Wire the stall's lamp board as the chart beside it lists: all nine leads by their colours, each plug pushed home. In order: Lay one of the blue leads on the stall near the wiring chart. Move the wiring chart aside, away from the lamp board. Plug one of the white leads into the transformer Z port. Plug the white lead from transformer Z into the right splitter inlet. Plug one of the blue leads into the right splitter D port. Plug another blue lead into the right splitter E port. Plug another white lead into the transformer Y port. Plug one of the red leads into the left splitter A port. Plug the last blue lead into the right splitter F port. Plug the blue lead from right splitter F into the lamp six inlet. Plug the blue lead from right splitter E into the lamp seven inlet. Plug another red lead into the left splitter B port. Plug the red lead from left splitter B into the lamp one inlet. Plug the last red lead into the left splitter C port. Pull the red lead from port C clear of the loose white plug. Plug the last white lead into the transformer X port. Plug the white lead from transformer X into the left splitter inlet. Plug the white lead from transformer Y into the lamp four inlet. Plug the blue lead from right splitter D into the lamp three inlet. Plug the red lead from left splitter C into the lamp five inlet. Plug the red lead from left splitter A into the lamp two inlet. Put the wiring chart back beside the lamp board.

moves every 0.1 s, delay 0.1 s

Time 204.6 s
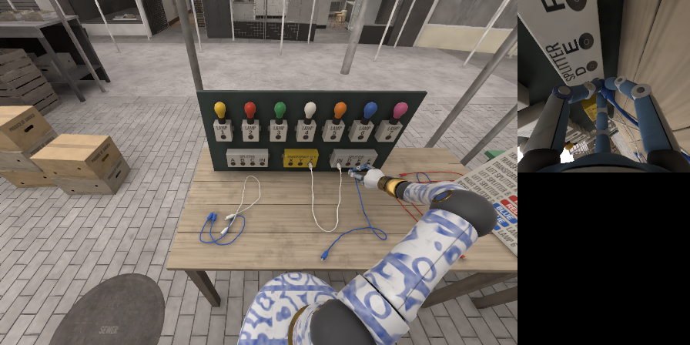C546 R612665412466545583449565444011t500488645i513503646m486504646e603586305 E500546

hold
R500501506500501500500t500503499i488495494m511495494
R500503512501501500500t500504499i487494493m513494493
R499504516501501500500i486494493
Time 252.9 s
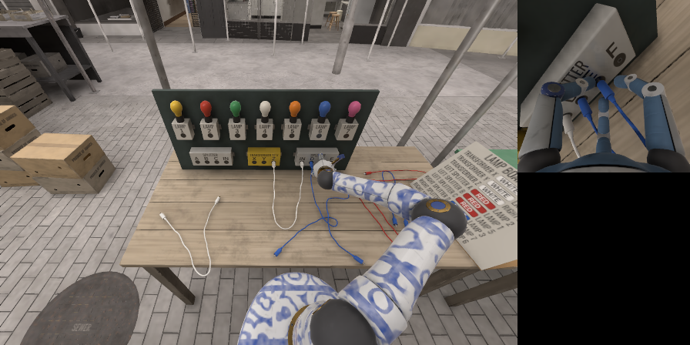C546 R578667425520544587528583451037t500474647i522513646m475514646e606604310 E500546

R501506496513495499500m499501501
R502506496513495500500t500499501m500500501
R501504497509497500500t500503499m502499500
Rt500504499m503498499
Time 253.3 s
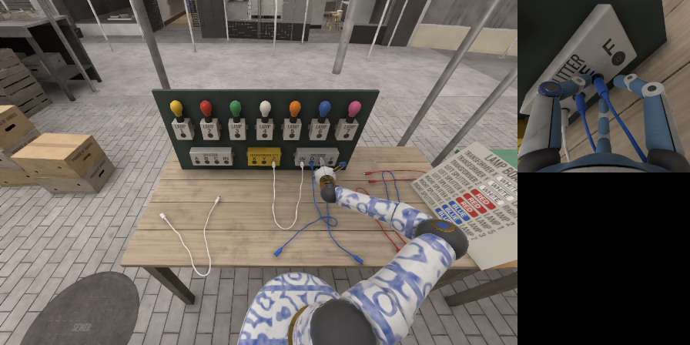C546 R578668424516532593530588465039t500472647i522513646m475514647e610616304 E500546

hold
Rm502499500
hold
hold
R499499501499500500500
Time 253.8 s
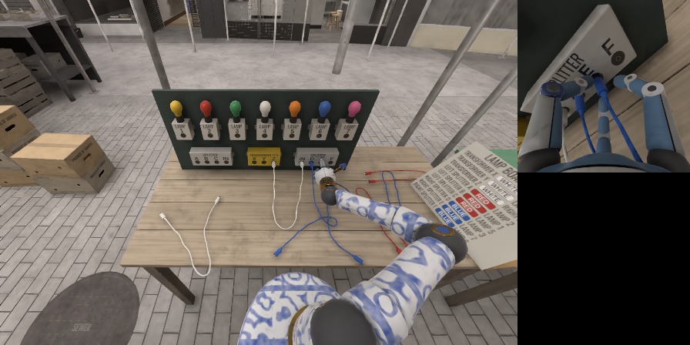C546 R578668424516531594530589465035t500475647i522513646m478513647e611617303 E500546

R499499501498500500500t500503500i498499500m503499500
Rt500505500i496498500m505497500
Rt500505500
Rt500505500i496498500m505497500
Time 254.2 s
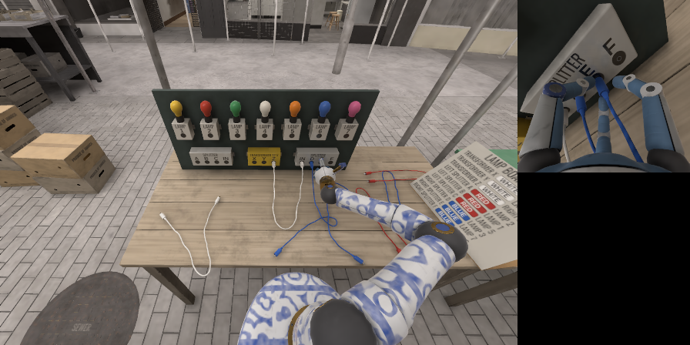C546 R578668424516533593530588464027t500479647i519511646m482511647e610615304 E500546

Rt500505500i496498500m505497500
Rt500505500i496498500m505497500
Rt500505500i496498500m505497500
Rt500499500i496498500m505497500
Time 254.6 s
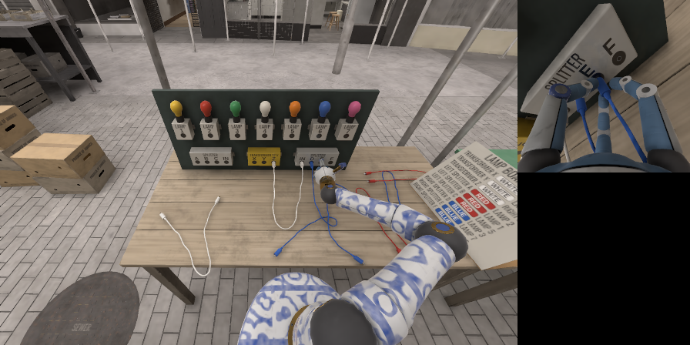C546 R578668424516533593530588464017t500483647i515509646m487508647e610615304 E500546

Ri496498500m501499499
Ri496497500
Rt500508497i494496497m509495496
Rt500518491i483490488m521488487
